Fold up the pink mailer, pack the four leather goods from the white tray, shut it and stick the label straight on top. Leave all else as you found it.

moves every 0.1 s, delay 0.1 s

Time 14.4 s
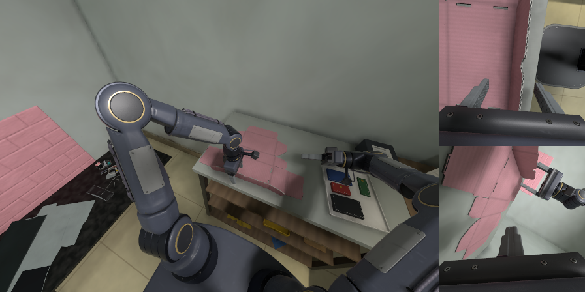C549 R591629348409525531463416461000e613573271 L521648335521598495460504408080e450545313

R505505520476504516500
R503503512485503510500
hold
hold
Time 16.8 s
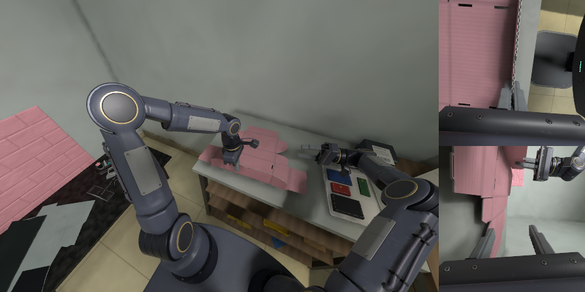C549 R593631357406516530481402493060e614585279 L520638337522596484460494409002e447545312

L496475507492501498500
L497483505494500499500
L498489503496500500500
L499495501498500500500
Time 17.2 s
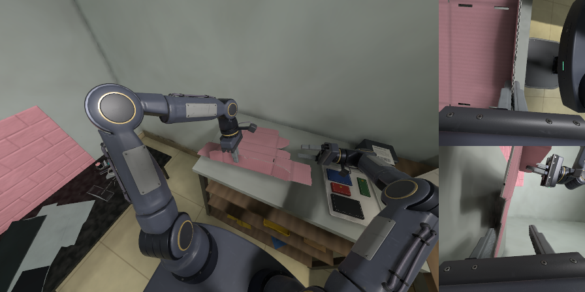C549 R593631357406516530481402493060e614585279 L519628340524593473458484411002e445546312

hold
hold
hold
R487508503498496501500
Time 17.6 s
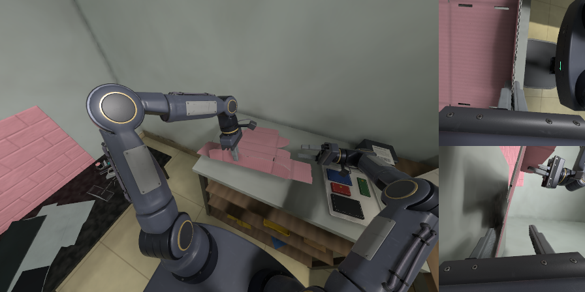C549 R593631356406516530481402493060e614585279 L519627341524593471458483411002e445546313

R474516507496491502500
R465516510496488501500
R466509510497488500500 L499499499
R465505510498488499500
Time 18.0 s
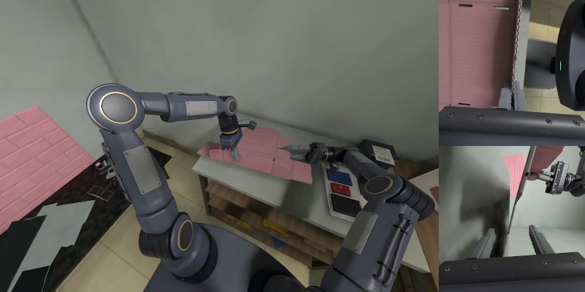C549 R582637360403515517484401495060e610591285 L519627341524593471458483411002e445546313

R466505510498488499500
R470504509498489499500
R475503507498491500500
R485501503499495500500
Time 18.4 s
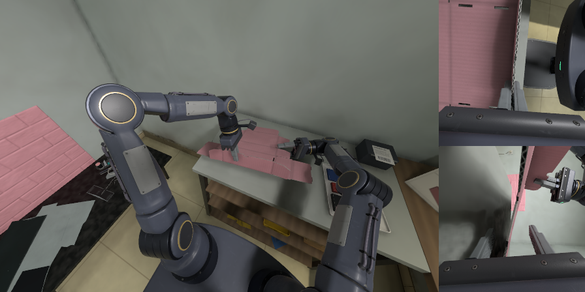C549 R569639364401517500483402496060e602600294 L519627340524593471458483411002e445546313

hold
hold
hold
hold
hold
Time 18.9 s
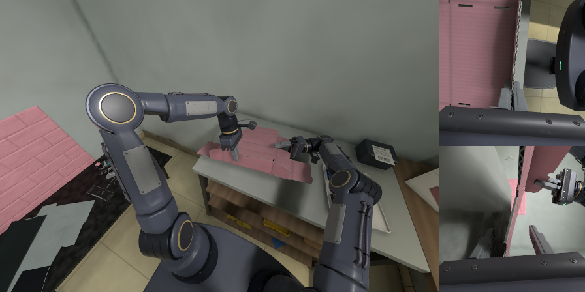C549 R567639365401517498483401496060e599602297 L519627340524593471458483411002e445546313

R500499499500500500460
R499499499500500500460
R499499499500500500460
hold
R500499499501500500460
R500499499501500500470
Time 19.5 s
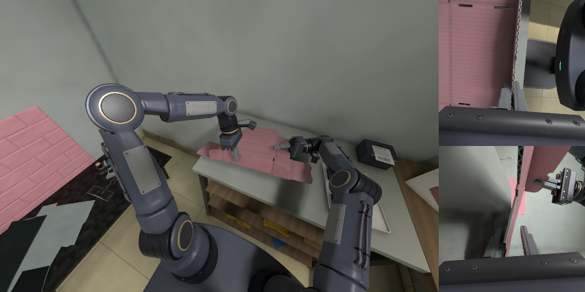C549 R567639365401517498483401496023e599602297 L519627340524593471458483411002e445546313

hold
hold
hold
hold
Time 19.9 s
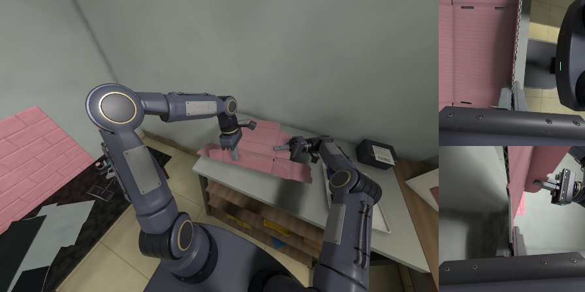C549 R567639365401516497484401496003e599602297 L519627341524593471458483411002e445546313

hold
hold
R500498499507499497500
R500496498513498494500 L500500499
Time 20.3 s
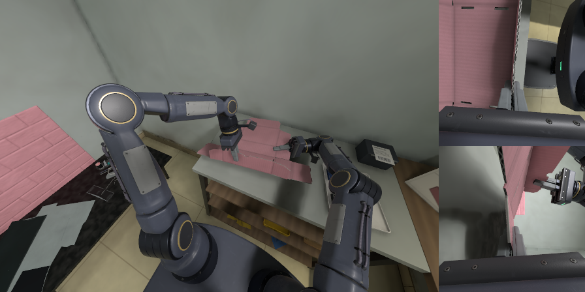C549 R567639365401516497484401496002e599603297 L519627341524593471458483411002e445546313

R500495498517498493500 L500502498500500500500
R499497497518498493500 L500504496501500500500
R499500496518497493500 L501506495502499500500
R500501496518498493500 L501508495503499500500
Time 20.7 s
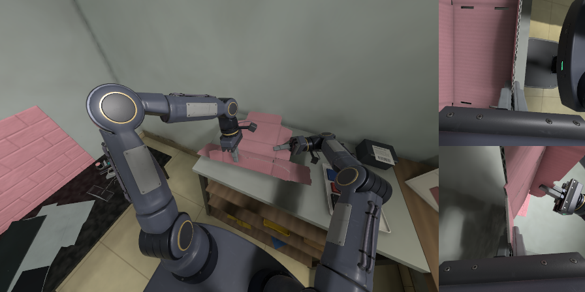C549 R566638364403525499476406474002e599596295 L519628340524593473458484410002e446546313

R500502496518498494500 L501509496503500500500
R500502496518498494500 L501510496503500500500
R500502495518498494500 L502510495504500500500
R500502495518499494500 L502511495504500500500
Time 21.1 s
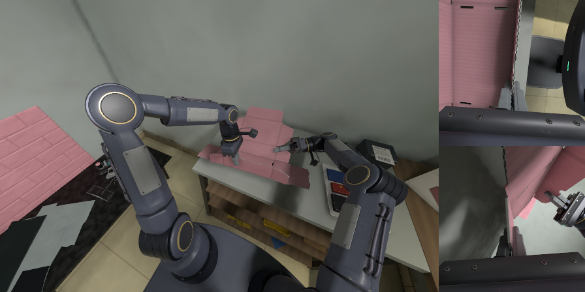C549 R566639363405532503470418451002e600589292 L520633339523595478459489409002e446546312

R499504494518499494500 L501511495504500500500
R499505494518499494500 L501512496504500501500
R499505494519499494500 L501513496504500501500
R499506494518499495500 L501514496505500500500
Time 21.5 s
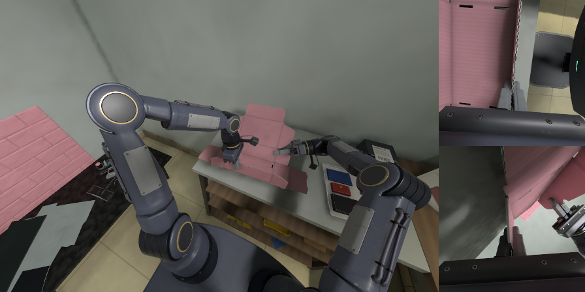C549 R566641360408537511466435432002e602582288 L520638337522596484459494409002e447545312

R499508493518499495500 L501516496506500500500
R499509493519499495500 L501518496506500501500
R499508493518500495500 L501515497505500501500
R498506493516500495500 L500511498504500500500
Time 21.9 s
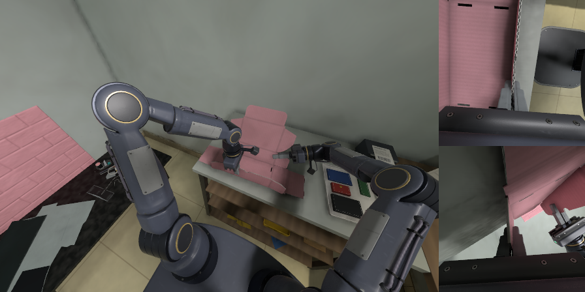C549 R566644358410539520463457418002e605578283 L521646336521598492460501408002e449545313

R499502495511500496500 L500505498
R499500498
hold
hold
L500500500500500500520
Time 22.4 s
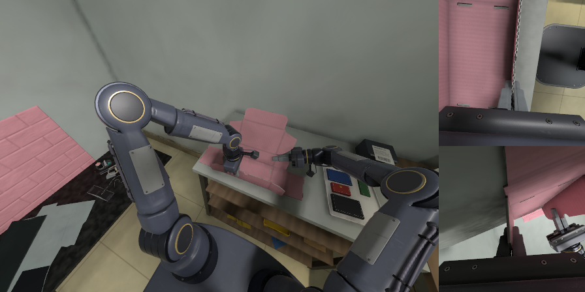C549 R565645357412540524462468413002e606575280 L521648336521598495460504409002e450545313

hold
hold
hold
hold
hold
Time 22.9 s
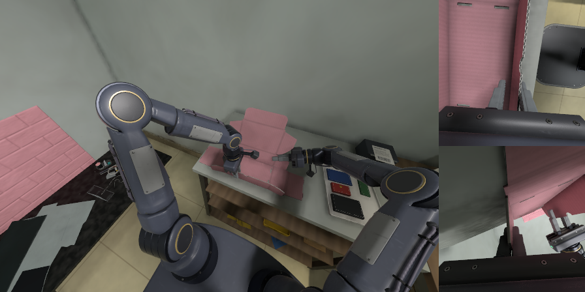C549 R565645357412540524462468413002e606575280 L521648336521598495460504409022e450545313

L492500502502499499500
L478501509507498498500
L463502515511497497500
L453502520515497496500
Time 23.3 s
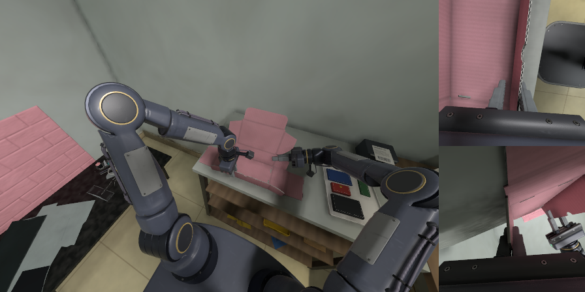C549 R565645357412540524462468413002e606575280 L515649338523597502461510408022e448544310

L451501523516497495500
L458500525514497496500
L474498527508498497500
L496496526500500499500
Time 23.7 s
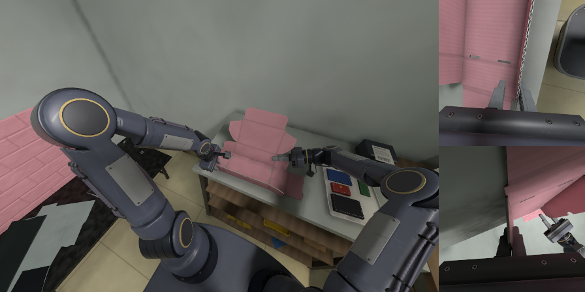C549 R565645357412540525462469413002e606575280 L497649349528593522467531411022e440540297

L514495522493501501500
L525496515488502502500
L529497506485503502500e508518539
L531499497484504503500
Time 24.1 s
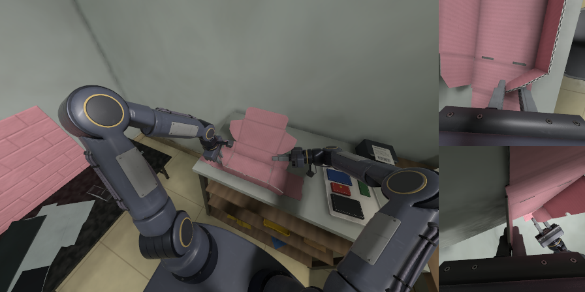C549 R565645357412540526461469414002e607575280 L503648357527596510465520409023e440544306

L529500490486503504500
L525501484490503504500
L514499488494501501500
L502495501496499498500
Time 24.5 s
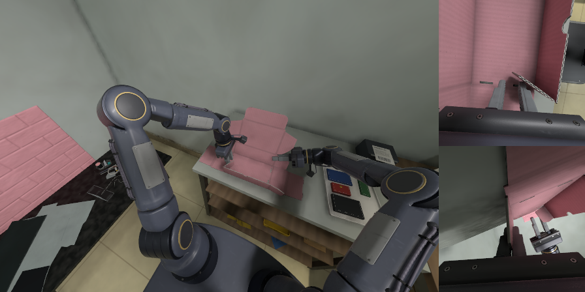C549 R565645357412540525462469413002e606575280 L514648352522597491460501409022e446550318

L491492515495491496500
L485492524492480495500
L482493528488473495500
L482495527486471496500
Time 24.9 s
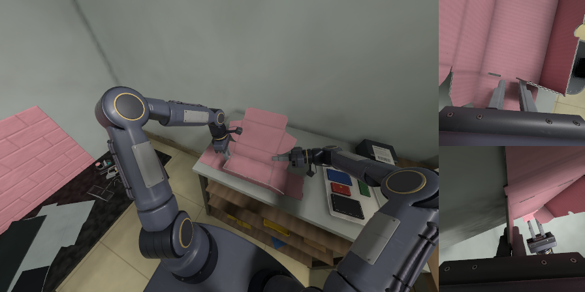C549 R565645357412540525462469413002e606575280 L510645360530595487477494403022e444551319

L483495526485470496500
L484495525485471497500
L484495524484472498500
L484495525483472498500
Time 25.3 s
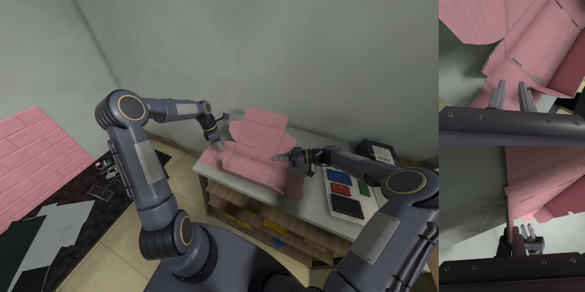C549 R565645357412540525462469413002e606575280 L503643371541589482519472406022e441555322

L486496524482473498500
L489498525481473498500
L497502525480474499500
L505506524480475499500
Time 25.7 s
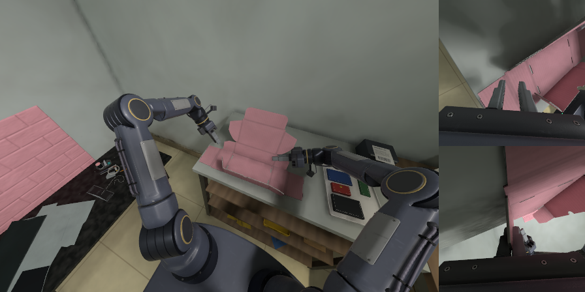C549 R565645357412540525462469413002e606575280 L498642382552582477550449431022e440561328

L514509519480477499500
L523511512482480499500
L529510501487486498500
L529506489493492496500
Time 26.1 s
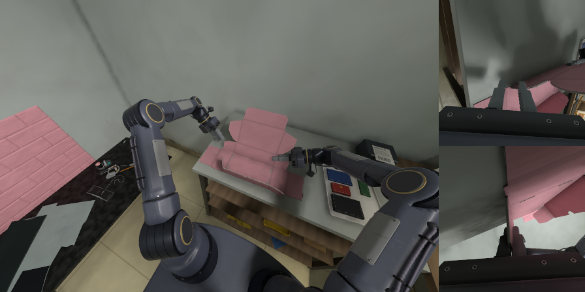C549 R565645357412540525462469413002e606575279 L505647389561574473566433466022e444570337

L519500480499495496500
L505494475504495496500
L496491472507494496500
L497490470508492496500
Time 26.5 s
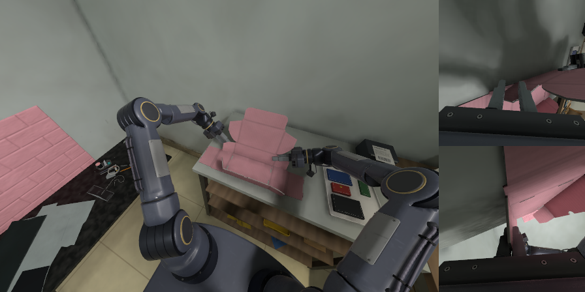C549 R565645356412540524462469413002e606575279 L511646381568570478565429472022e442567334

L503491472508491496500
L510492474509491496500
L517495477508492497500
L523497482507493497500
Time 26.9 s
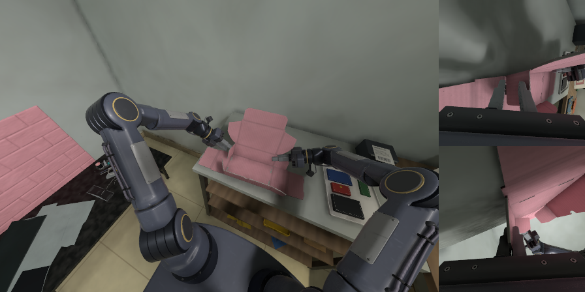C549 R565645356411540523463468413002e606576280 L513643370573568497565429471022e436556321

L522499490504496498500
L516499497501499500500
R500501500 L499495501496503501500
L475487502491506502500
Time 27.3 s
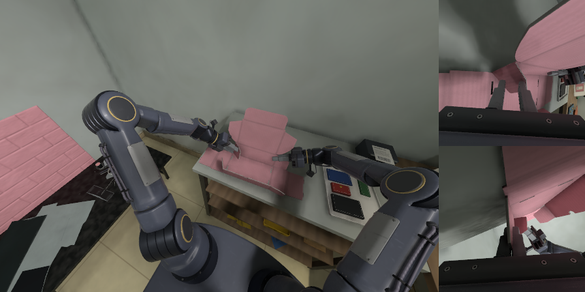C549 R565645357411540524462468413002e606576280 L521643367574567503565430472022e437554319

L458485500484503503500
L455489496477495502500
L458494493473488501500
L464497492471484501500
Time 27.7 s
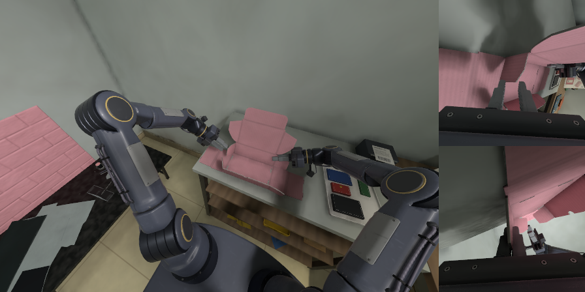C549 R565645357412540524462468413002e606575280 L505638366573567486567426491022e436553317

L469499491471483501500
L471500491472483502500
R500500499501500500500 L470500491472483502500
R501499499502500502500 L470499491472484503500
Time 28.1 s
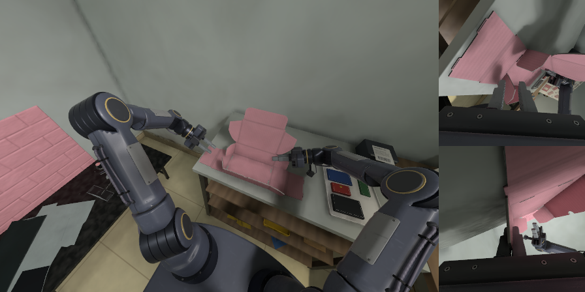C549 R565645357412540524462468413002e606575280 L491638363576561478564434538022e433553316

R501498499503500504500 L471500490472485504500
R502497499503500505500 L471499490471486504500
R502496499503500505500 L470499491470486504500
R502496498503500505500 L470500491471486505500
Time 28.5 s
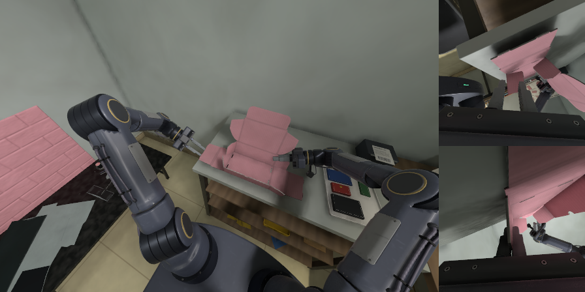C549 R566644356410535525463469412002e608577279 L478638359579554470555461574022e431555317

R502496498503500505500 L473500491473487506500
L477499492476490505500e493508505
R500499499501500502500 L483499494483493503500
L492499497492497502500
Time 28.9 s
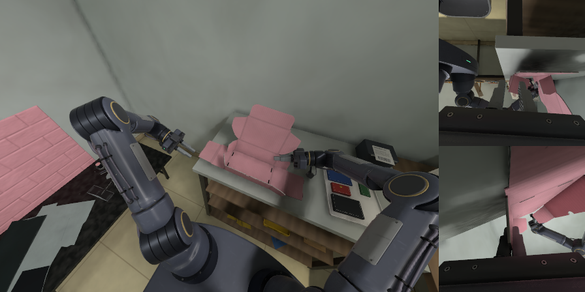C549 R567643356408530526465469412002e610579279 L468638356581547465542496591022e429557318

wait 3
L500500499
hold
L500500499
hold
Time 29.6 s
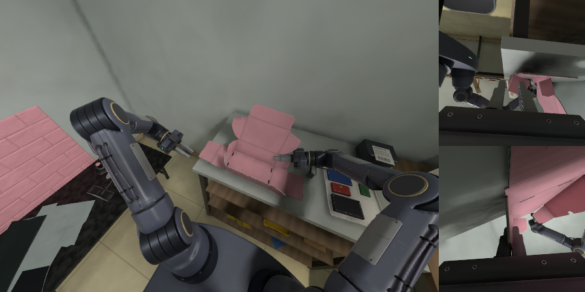C549 R567643356408530526465469412002e610579279 L467638356581547464540500591022e428558319

hold
L501507499500500500540
L501514499500500500540
L500518499500500500540
L500518499500500500540
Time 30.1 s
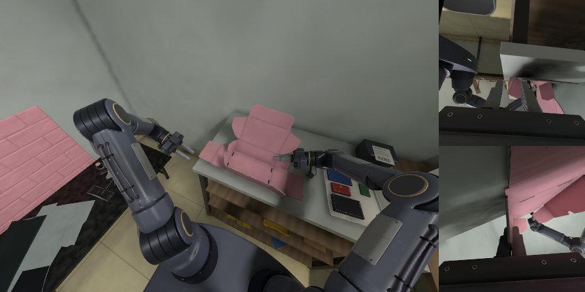C549 R567643356408530526465469412002e610579279 L467642356581547464540500591038e428560320

L502518498500500500535
L506516497
L514510493
L522503490
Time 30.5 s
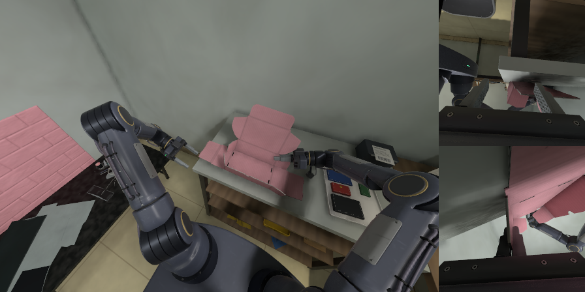C549 R567643356408530526465469412002e610579279 L468649355581547464540500591080e427564324

L525499488
L522497489
R499502499499500497500 L516489492502500499500
R497504499498500494500 L512481494504500499500
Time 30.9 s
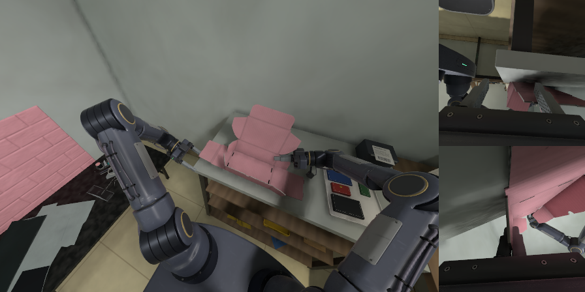C549 R567644356408531525465469412002e610579279 L477649351581547465540500592080e429561323

R495503500498500495500 L514479493507500500500
R496502500499500495500 L519479490509500503500
R496501499502501495500 L525478488512500506500
R498500497506501494500 L528476487515499510500
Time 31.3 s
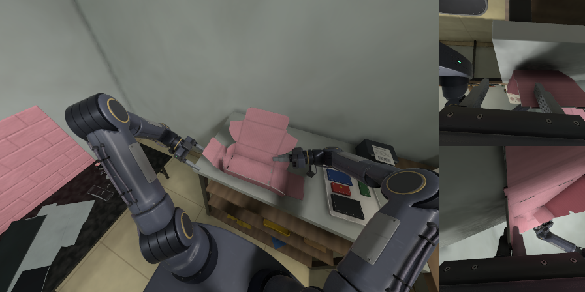C549 R566645356411538524463468413002e607576279 L483642349581551469540493591080e432553315

R498500495511501494500 L530477486516497513500
R498500494514500493500 L532481486517497514500
R498500494514500493500 L532488486518498514500
R498500495513500493500 L531493487520501514500
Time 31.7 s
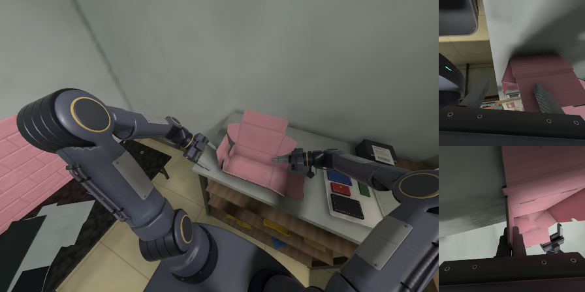C549 R565645355414541531461486409002e608572276 L497633343569571488540477589080e438541296

R498500496511500494500 L521498492522503512500
R499500497508500496500 L511503498523505509500
L506506501524506507500
R500501499502501499500 L505506501523505505500
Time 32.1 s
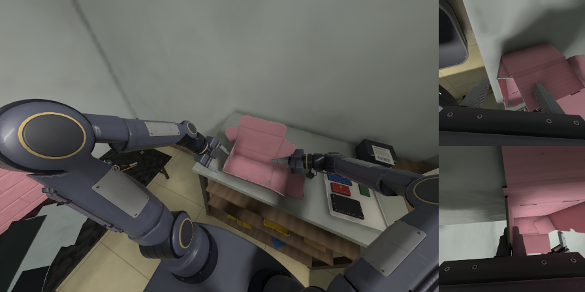C549 R564645353417542536460501408002e609570272 L505633341556582510549457576080e439537283

L504504500515503503500
hold
hold
L500500499500500500500
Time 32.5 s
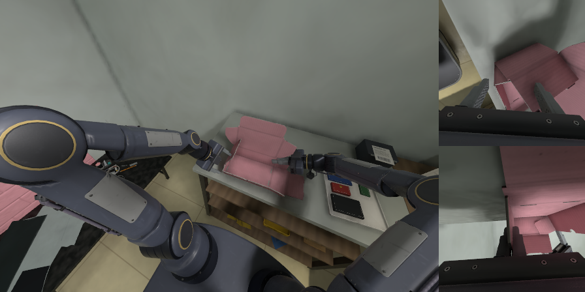C549 R564645353417542537460501408002e609569272 L506634342554581523553447566080e438537280

hold
hold
L502501496502499502500
L505503495505498504500
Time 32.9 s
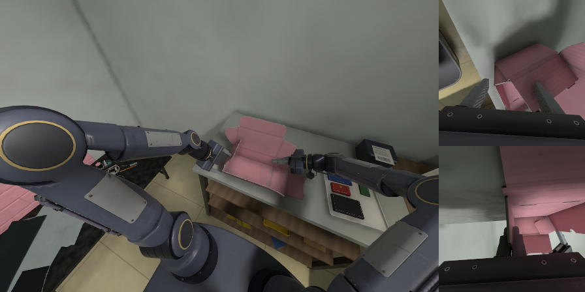C549 R564645353417542537460501408002e609569272 L506634341553581523553446566080e438537280

L506504496508499505500
L506504499509500505500
L506503503507501505500
L506502506503501505500
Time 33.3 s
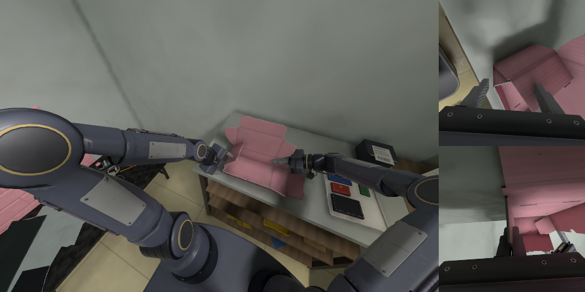C549 R564645353417542537460501408002e609569272 L508636341548582532555443561080e438537279

L506501508502500505500
L506501507501500506500
L507502509499501508500
L509503511497502510500
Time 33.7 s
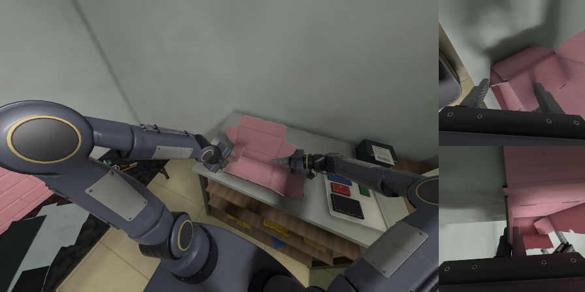C549 R565645354418542538459502409002e609569272 L510637344540585535560447559080e439537285

L510504510493504511500
L509505506491505512500e508509536
L507506503490506512500
L505506501491507510500
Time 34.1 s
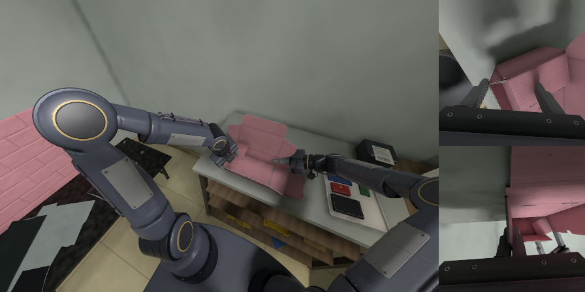C549 R566645354419542540457502410002e609569271 L512639347526594523572465560081e442540297

L505505499495513505500
L506505496499519499500
L505506495502522495500
L505506495502522495500
